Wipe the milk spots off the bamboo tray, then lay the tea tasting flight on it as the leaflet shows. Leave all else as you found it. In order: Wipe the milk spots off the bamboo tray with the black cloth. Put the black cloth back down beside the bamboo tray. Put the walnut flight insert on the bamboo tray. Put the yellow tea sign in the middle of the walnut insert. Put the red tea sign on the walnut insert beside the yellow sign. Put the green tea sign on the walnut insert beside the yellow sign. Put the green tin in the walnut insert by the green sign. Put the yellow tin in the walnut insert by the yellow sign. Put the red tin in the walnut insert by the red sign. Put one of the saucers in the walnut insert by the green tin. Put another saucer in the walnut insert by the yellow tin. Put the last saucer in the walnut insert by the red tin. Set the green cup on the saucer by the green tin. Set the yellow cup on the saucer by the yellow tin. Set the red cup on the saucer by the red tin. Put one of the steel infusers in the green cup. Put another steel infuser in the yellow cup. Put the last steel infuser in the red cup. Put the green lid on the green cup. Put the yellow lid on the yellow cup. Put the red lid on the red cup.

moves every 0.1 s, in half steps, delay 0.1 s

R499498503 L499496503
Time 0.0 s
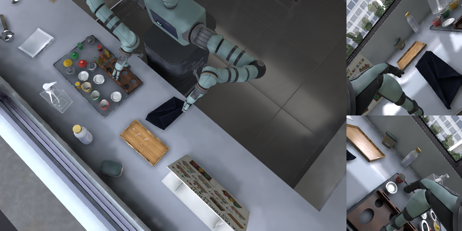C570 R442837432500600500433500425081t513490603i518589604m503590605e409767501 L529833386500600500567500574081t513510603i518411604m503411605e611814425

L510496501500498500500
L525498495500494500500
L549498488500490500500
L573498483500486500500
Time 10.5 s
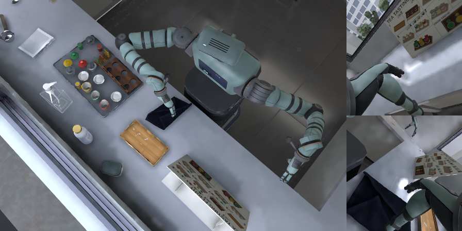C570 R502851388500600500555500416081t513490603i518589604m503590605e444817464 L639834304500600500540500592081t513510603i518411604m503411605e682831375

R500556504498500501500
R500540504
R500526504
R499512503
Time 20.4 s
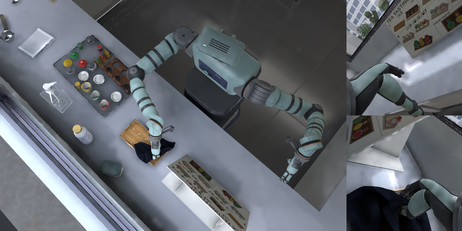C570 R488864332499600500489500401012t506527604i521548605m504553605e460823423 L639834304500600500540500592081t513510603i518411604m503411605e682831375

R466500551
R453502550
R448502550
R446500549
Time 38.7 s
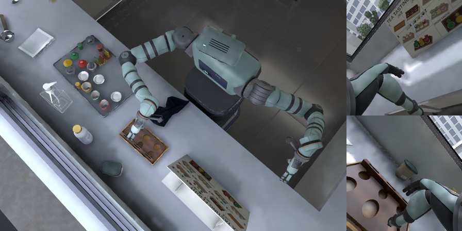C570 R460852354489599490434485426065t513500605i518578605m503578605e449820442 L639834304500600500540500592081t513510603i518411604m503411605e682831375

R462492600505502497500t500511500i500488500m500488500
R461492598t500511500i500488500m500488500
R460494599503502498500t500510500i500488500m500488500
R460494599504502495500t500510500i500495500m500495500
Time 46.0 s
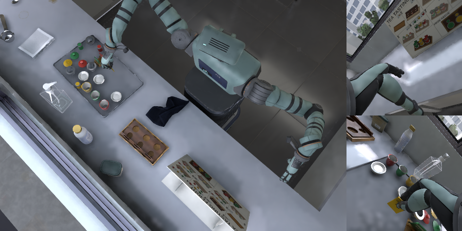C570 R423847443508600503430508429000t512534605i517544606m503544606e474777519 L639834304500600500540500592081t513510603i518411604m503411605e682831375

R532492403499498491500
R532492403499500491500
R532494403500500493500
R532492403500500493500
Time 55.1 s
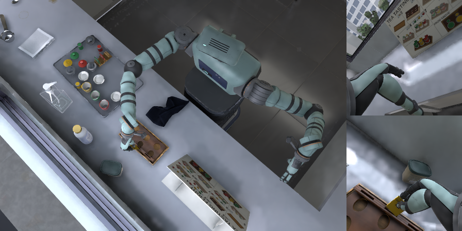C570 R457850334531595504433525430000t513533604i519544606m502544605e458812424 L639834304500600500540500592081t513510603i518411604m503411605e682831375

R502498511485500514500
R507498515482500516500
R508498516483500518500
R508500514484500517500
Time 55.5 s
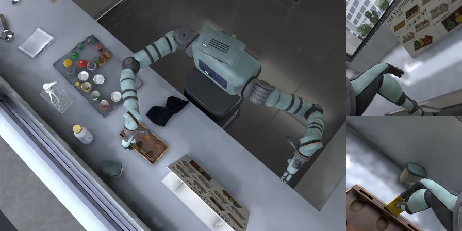C570 R457850335523597495431513429000t513534604i519544606m502544606e455813429 L639834304500600500540500592081t513510603i518411604m503411605e682831375

R510502513487498517500
R510504513491498520500
R510504513492500521500
R511506507497500518500
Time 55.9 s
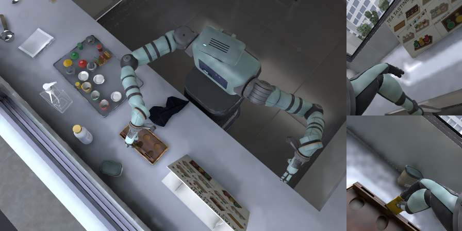C570 R459850338507599485431494428000t513534604i519544606m502544606e452815434 L639834304500600500540500592081t513510603i518411604m503411605e682831375

R511506503503500517500
R510504501506500517500
R509504499507500515500
R506506499508500509500
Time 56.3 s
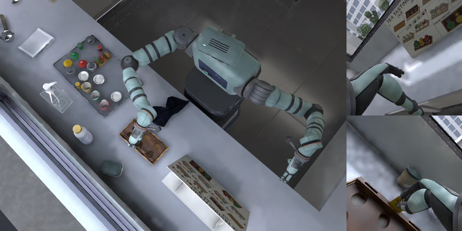C570 R461852338494599487433486427000t513534604i519544606m502544606e453815432 L639834304500600500540500592081t513510603i518411604m503411605e682831375

R504502500505500504500
hold
hold
Rt500510497i498492497m501494497
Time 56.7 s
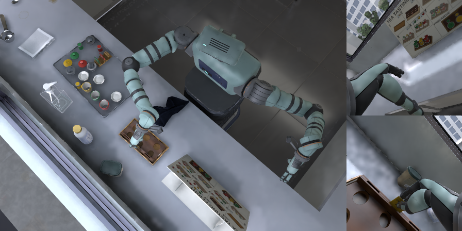C570 R462853337491599489433486427000t513534604i519544606m502544606e455815430 L639834304500600500540500592081t513510603i518411604m503411605e682831375

Rt500503499i499497499m501498499
Rt500499500i500501500m500501500
Ri501502500m500502500
R499500503500500500500t500499500i501502500m499502500
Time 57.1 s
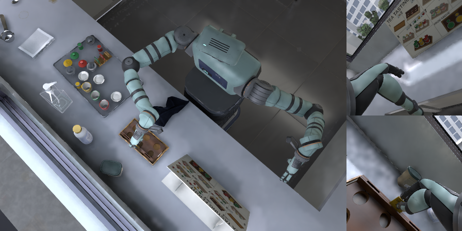C570 R462853337491599489433486427000t513532604i518545606m503545606e455815430 L639834304500600500540500592081t513510603i518411604m503411605e682831375

Rt500498500i501503500m500503500
R499498503t500497500i500503500
Rm500502500
Rt500499500i499502500m500502500
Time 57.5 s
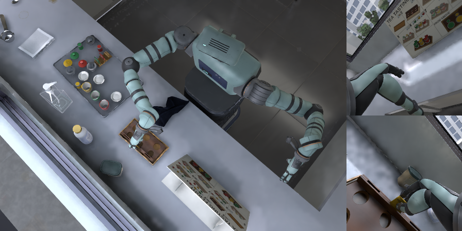C570 R462853337491599490433486427006t512530604i519548606m502548606e455815430 L639834304500600500540500592081t513510603i518411604m503411605e682831375

Rm501502500
Rt500498500i499503500m501503500
Rt500493500i499507500m501507500
R501494502
R501482502
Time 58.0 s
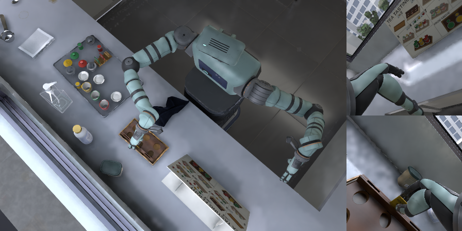C570 R462853337491599490433486427015t512526604i518553606m503553606e455815430 L639834304500600500540500592081t513510603i518411604m503411605e682831375

R500470504
R500462504
R499460505
R492466521
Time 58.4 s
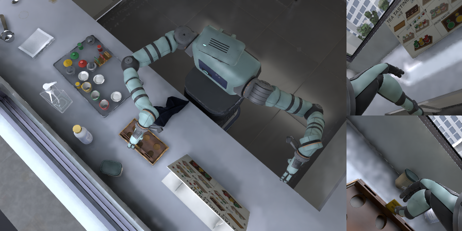C570 R462847337491599490433486427021t512522604i517556606m503556606e454812430 L639834304500600500540500592081t513510603i518411604m503411605e682831375

R484476543502500499500
R470486570
R461494589502500499500t500501500i500499499m500499499
R457498599502502496500e468488594
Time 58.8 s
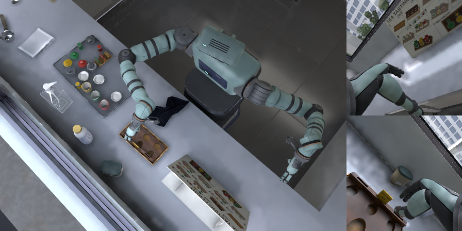C570 R457843348491599490433487427021t512522604i517556606m503556606e450810438 L639834304500600500540500592081t513510603i518411604m503411605e682831375

R455500602i500499500m500499500
R456500601503502498500
R456500601505502497500
R456500601
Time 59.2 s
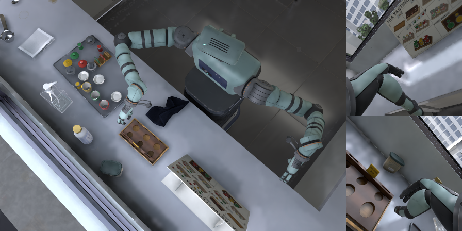C570 R447843370493599491432489428019t512523604i517555605m503555605e444807460 L639834304500600500540500592081t513510603i518411604m503411605e682831375

R454500602503500498500
R454500602505500497500
R456498601504502495500
R456498601
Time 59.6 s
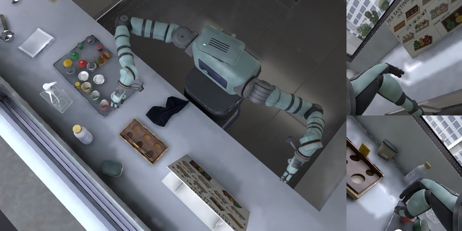C570 R439844389494600493432491427019t512523604i517555605m503555605e446803483 L639834304500600500540500592081t513510603i518411604m503411605e682831375

R456500601503502498500
R456500601
R455498600503500498500
R455498600503502498500
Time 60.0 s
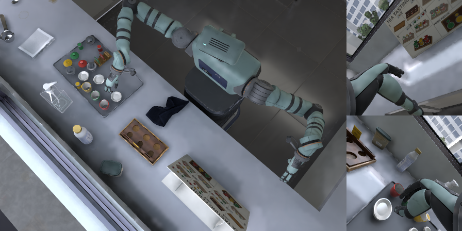C570 R429844411496600495431493428019t512523604i517555605m503555605e455794504 L639834304500600500540500592081t513510603i518411604m503411605e682831375

R458500600503502498500
R458498600503502498500
R456498601
R455498600503502498500e542476526
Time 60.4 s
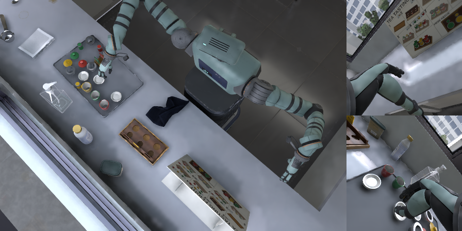C570 R418844435497600497430496429019t512523604i517555605m503555605e467783516 L639834304500600500540500592081t513510603i518411604m503411605e682831375

R457500599e533488524
R458500600503500498500
R457498599503500498500
R462498588
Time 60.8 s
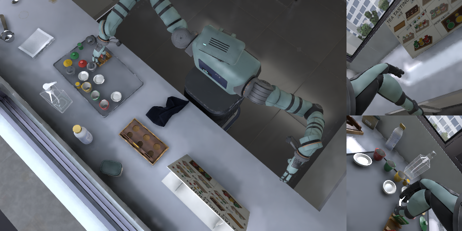C570 R409845457499600499429498429019t512523604i517555605m503555605e476779521 L639834304500600500540500592081t513510603i518411604m503411605e682831375

R469500573502500499500
R480498552503502498500
R487498533
R496498516
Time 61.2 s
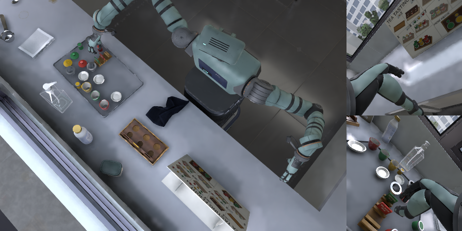C570 R402845471501600500429500430019t512523604i517555605m503555605e478779523 L639833304500600500540500592081t513510603i518411604m503411605e682831375

hold
R501496502
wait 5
R502496499
hold
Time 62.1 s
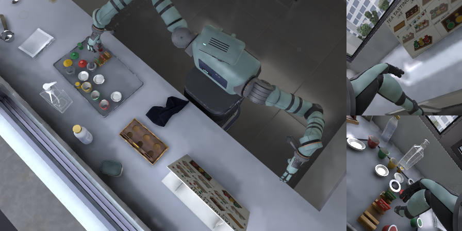C570 R402845472500600500429501430019t512523604i517555605m503555605e478779524 L639834304500600500540500592081t513510603i518411604m503411605e682831375

R502498499
hold
hold
R508504498
R516514492498498501500
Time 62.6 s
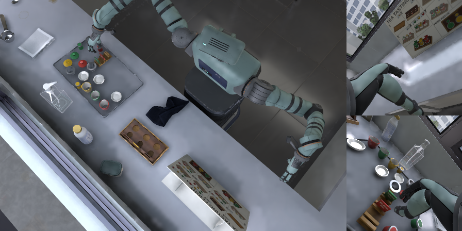C570 R402845472500600500429501430019t512523604i517555605m503555605e478779523 L639834304500600500540500592081t513510603i518411604m503411605e682831375

R521524488
R519532489
R512536493
R505534497500498500500t500502500i500497500m500497500
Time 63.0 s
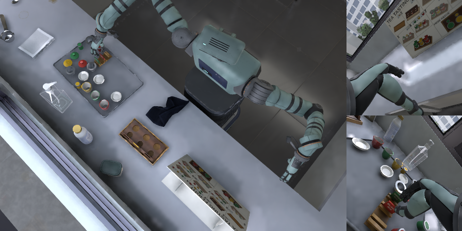C570 R405851469500600500429500429019t512523604i517555605m503555605e478779523 L639834304500600500540500592081t513510603i518411604m503411605e682831375

R503526501t500504500i500495500m500495500
R502518503t500504500i500496500
R501508502t500501500m500499500
Rt501506499i500495499m500498499
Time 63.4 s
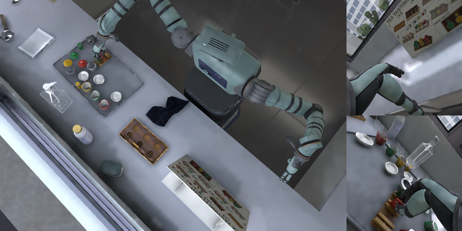C570 R406857469500600500430500429012t513526604i517551606m504551606e476781523 L638833304500600500540500592081t513510603i518411604m503411605e682831375

Rt501500500i500499500m500499500
Rt500504499i500496499m500497499
Rt500500501i500499500m500498500
Rt499503500i500496500m500495500
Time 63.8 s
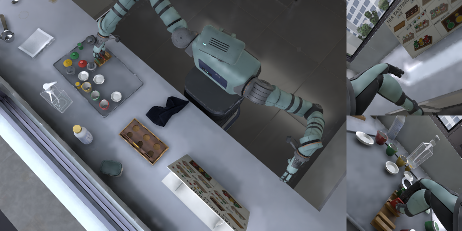C570 R406858469500600500430500429008t513529604i517548605m504550605e475781522 L639834304500600500540500592081t513510603i518411604m503411605e682831375

hold
Rt500504500i500496500m500495500
Rt500504500i500496500m500496500
Rt500501499i500499499m500499499
